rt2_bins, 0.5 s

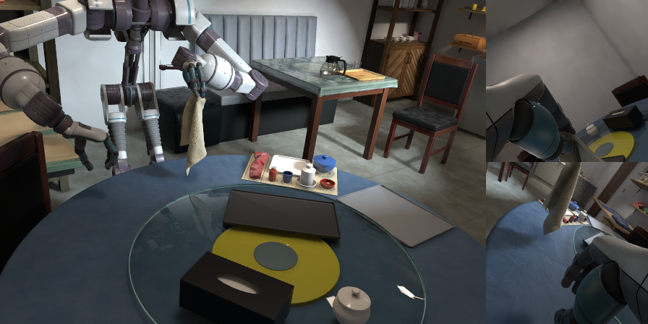R 742 -350 140, 3 14 -99, 20 97 15, 36, tips 21 30 153, 30 86 154, 6 86 154. L 670 33 335, 72 -6 -69, -69 6 -72, 0, tips 20 -46 154, 27 -64 155, 6 -61 155. Base. Camera 2048 -608 794, -76 48 -43, 49 86 9

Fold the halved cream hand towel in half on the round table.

0 128 128 128 128 128 128 178 128 128 128 128 128 128 128 128 128 128 128 128 128 128 128 254 128 128 128 128 128 128 128 128 128 128 128 128
